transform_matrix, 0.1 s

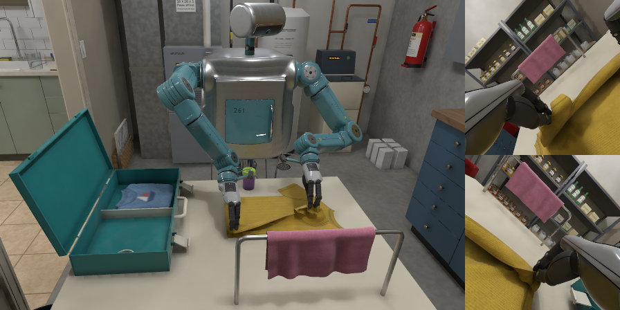R 559 -96 844, 37 0 -93, 93 0 37, 0, tips 14 38 125, 22 49 125, 6 49 126. L 504 166 877, 39 0 -92, -92 0 -39, 0, tips 15 -41 125, 22 -52 126, 4 -50 125. Base. Camera 1327 -170 1477, -89 8 -45, 8 100 1
right matrix: 0.004 0.930 0.369 0.559 1.000 -0.004 -0.002 -0.096 -0.001 0.369 -0.930 0.844; gripper: 0.000; thumb: 0.014 0.038 0.125; index: 0.022 0.049 0.125; middle: 0.006 0.049 0.126
left matrix: 0.004 -0.920 0.393 0.504 -1.000 -0.005 -0.001 0.166 0.003 -0.393 -0.920 0.877; gripper: 0.000; thumb: 0.015 -0.041 0.125; index: 0.022 -0.052 0.126; middle: 0.004 -0.050 0.125
base: 0.000 0.000 0.000

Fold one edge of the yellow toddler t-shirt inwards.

right matrix: 0.004 0.938 0.347 0.553 1.000 -0.004 0.000 -0.096 0.001 0.347 -0.938 0.844; thumb: 0.019 0.074 0.108; index: 0.018 0.026 0.114; middle: 0.005 0.038 0.120
left matrix: 0.004 -0.913 0.409 0.500 -1.000 -0.003 0.003 0.166 -0.002 -0.409 -0.913 0.872; thumb: 0.019 -0.076 0.107; index: 0.018 -0.028 0.114; middle: 0.005 -0.040 0.119
